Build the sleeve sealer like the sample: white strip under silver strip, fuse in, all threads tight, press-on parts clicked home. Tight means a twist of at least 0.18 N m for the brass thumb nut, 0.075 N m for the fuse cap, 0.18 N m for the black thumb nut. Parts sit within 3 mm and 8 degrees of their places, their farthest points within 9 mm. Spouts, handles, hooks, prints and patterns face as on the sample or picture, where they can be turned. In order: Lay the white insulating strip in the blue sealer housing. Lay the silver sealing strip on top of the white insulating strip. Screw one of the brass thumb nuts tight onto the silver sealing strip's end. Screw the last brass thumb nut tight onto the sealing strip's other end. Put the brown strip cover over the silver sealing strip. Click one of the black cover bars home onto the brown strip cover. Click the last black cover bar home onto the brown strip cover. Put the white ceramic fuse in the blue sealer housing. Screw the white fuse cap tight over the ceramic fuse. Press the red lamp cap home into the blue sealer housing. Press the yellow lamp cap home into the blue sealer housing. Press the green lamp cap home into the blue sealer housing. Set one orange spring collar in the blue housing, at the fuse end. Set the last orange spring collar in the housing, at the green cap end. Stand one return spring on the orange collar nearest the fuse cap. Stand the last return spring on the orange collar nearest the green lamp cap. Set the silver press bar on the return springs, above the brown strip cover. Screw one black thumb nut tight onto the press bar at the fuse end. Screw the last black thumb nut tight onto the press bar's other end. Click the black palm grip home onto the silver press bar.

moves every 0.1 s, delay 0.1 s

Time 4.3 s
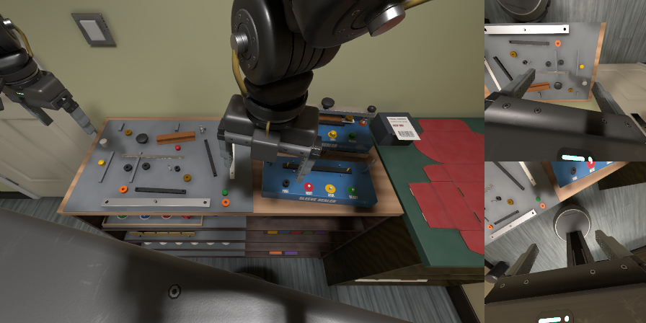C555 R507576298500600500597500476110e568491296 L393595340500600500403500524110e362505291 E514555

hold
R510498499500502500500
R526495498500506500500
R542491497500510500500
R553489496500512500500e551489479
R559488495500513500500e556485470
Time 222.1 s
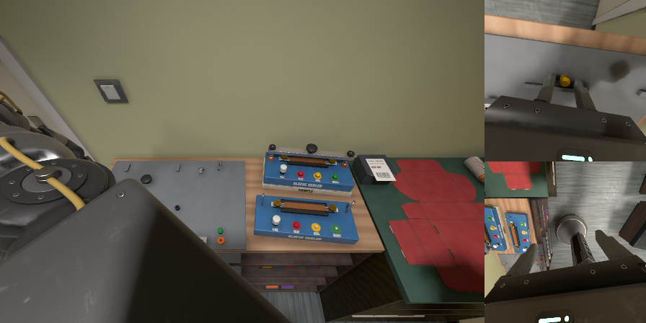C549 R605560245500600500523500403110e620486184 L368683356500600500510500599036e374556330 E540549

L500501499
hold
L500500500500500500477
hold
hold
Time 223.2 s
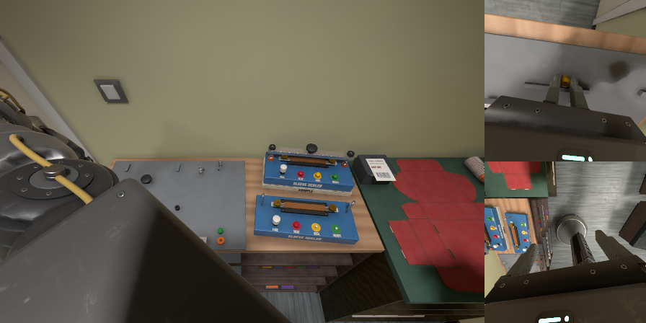C549 R605560245500600500523500403110e620486183 L369680356500600500510500599019e372552326 E540549

L544484492
L556490492
L559493492
L558494492499499500500
L558494492
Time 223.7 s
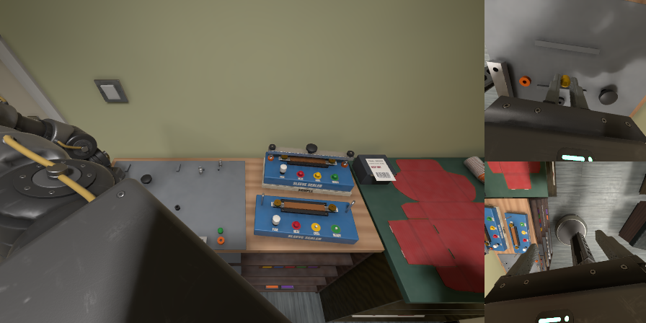C549 R605560245500600500523500403110e620486184 L392673353499600500509500600019e372551327 E540549

L557494491500499500500
L556494491
L557493491500499500500
L557493491
L557494492
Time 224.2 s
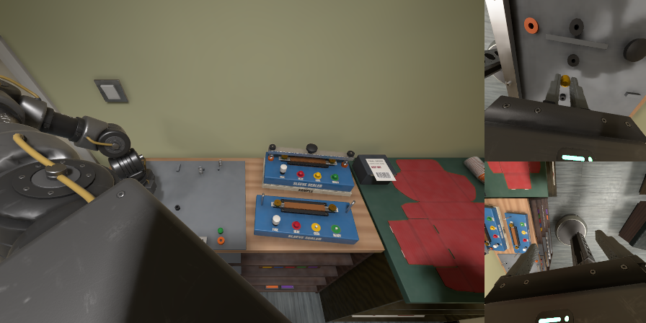C549 R605560245500600500523500403110e620486184 L424669348499600500507500600019e380556338 E540549

L557494492500499499500
L557494492e540515534
L557494491500499500500e548513537
L558493491
L558494491499499500500
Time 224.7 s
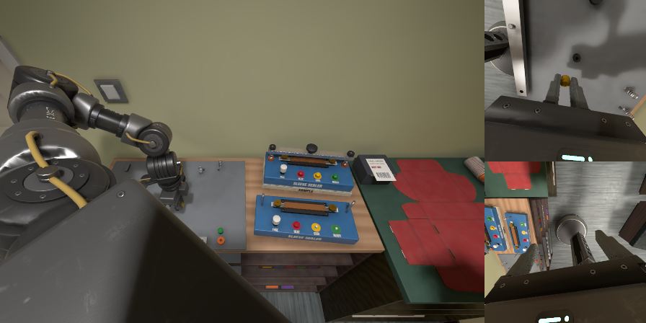C549 R605560245500600500523500403110e620486184 L450666344500600501506499600019e402564356 E540549

L557494492
L557494491499499500500
L557493491500499500500e571502522
L557493491e572499517
L556493491500499500500e568498511
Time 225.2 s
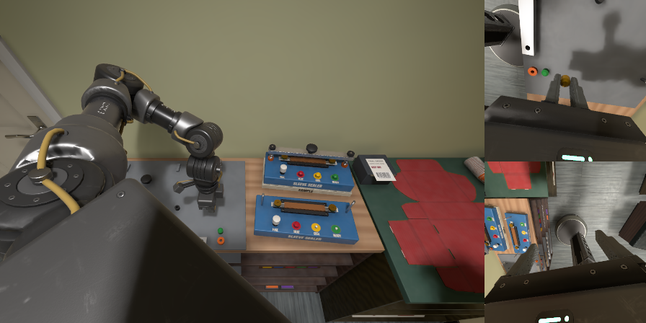C549 R605560245500600500523500403110e620486183 L479663340500600500505500600019e435567367 E540549

L557493491
L557493492500499500500
L557494491500499500500
L557495491e562493494
L557495491500499500500e559492491
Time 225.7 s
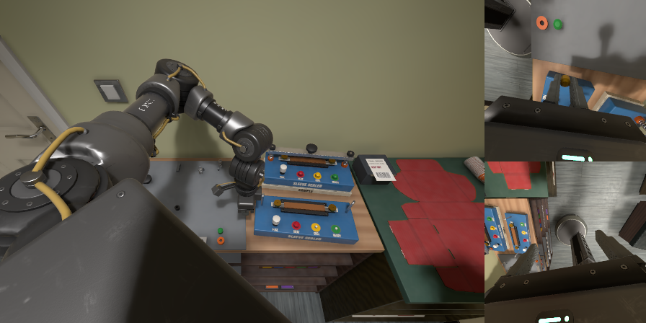C549 R605560245500600500523500403110e620486184 L507660335499600500503500600019e466566368 E540549

L558497491e555495488
L557499491500499500500e552500484
L557501492500499499500
L556503492
L557506491500499499500
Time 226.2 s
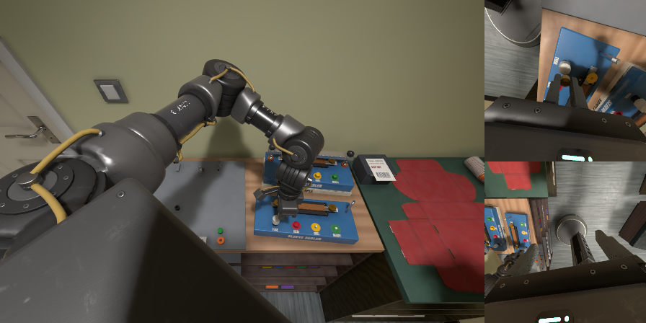C549 R605560245500600500523500403110e620486184 L539660331499600499501501600019e492566360 E540549

L556509491
L550511492501499500500
L542514494
L525518496
L509520499e509510490
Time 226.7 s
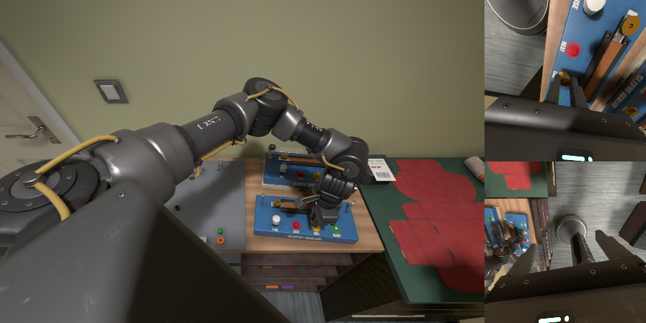C548 R605560245500600500523500403110e619486184 L561666327499600500500500600019e511571347 E540549

L500514501
L499506501
hold
hold
hold
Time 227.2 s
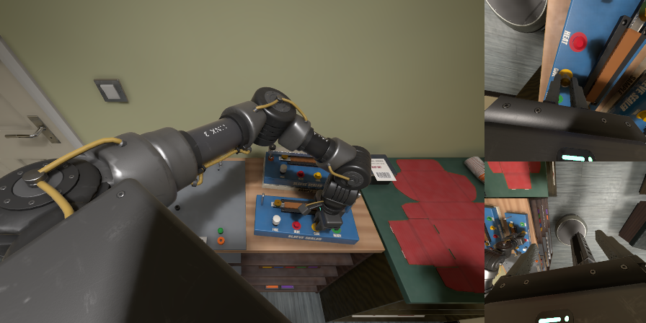C549 R605560245500600500523500403110e620486183 L562670327500600500500500600019e512572345 E540549

L499501500
L499503501
L499504501
L500505501
L500505500
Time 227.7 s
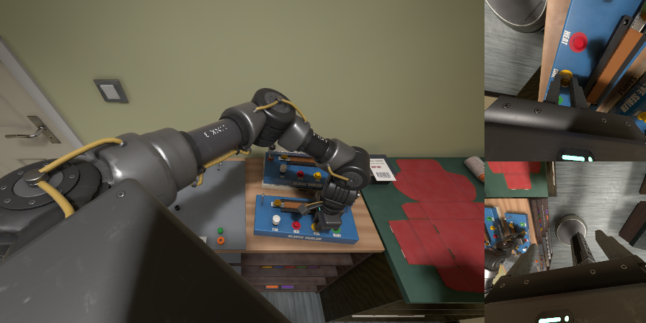C549 R605560245500600500523500403110e620486183 L562671327499600500500500600019e512573345 E540549

L500505500
L500505500
L500505500
L499504500
L500500500
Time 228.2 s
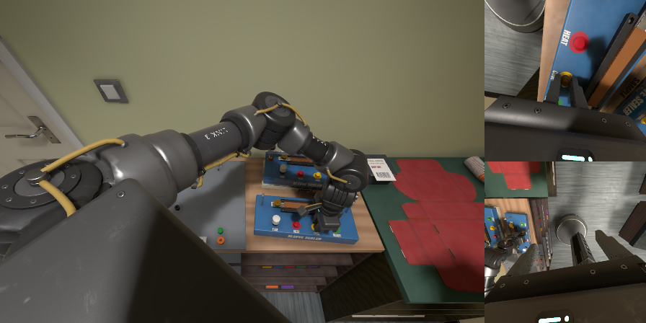C549 R605560245500600500523500403110e620486184 L562673327499600500500500600019e512575345 E540549

hold
L500500500
hold
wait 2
L500500500500500500510
L500500500500500500507
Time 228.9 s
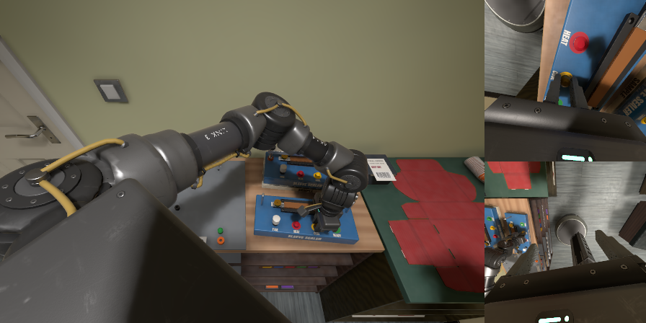C549 R605560245500600500523500403110e620486184 L562673327499600500500500600019e512575345 E540549

hold
hold
hold
L499494500
L500486500
L500485500
